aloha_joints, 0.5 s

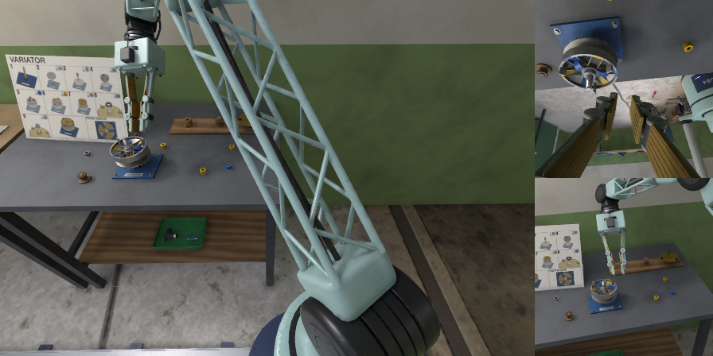R joints 2 49 72 25 100 -137, 776 114 171, -59 44 -68, -71 -69 16, 25. Torso joints 28. Base. Camera 44 163 607, 55 -40 -74, -59 -81 0
[0.037, 0.852, 1.253, 0.442, 1.749, -2.397, 0.14, 0.028, 0.000, 0.000, 0.000]

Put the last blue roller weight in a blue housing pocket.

[0.031, 0.599, 1.612, 0.238, 1.329, -2.254, 0.14, 0.028, 0.000, 0.000, 0.000]
